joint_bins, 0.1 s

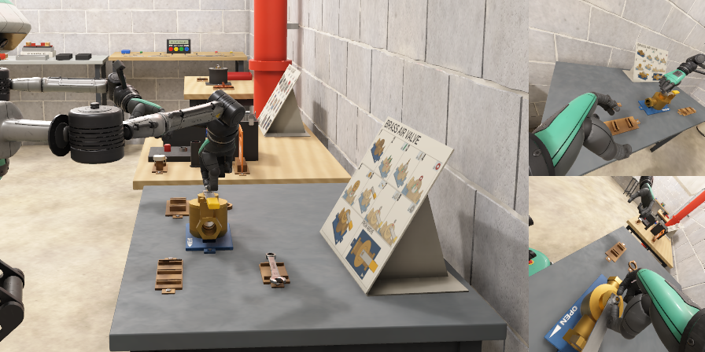R joints 98 38 -87 77 118 -70 -55, 561 -91 107, 0 0 -100, 0 100 0, 10, tips 18 29 107, 18 65 108, 7 44 74, -10 40 66, -21 39 60. L joints 109 88 -102 97 147 -57 -6, 479 309 172, -20 -78 -59, -97 25 1, 67, tips 15 -6 124, 23 -87 125, 6 -88 125, -10 -41 66, -21 -39 59. Torso joints 222. Base. Camera 198 -1937 534, 25 95 -20, 97 -25 0

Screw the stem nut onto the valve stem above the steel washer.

127 113 131 105 130 103 95 28 128 128 128 128 128 128 128 128 128 128 128 128 128 128 128 128 128 128 128 128 128 128 177 128 128 128 128 128 128 128 128 128 128 128 128 128 128 128 128 128 128 128
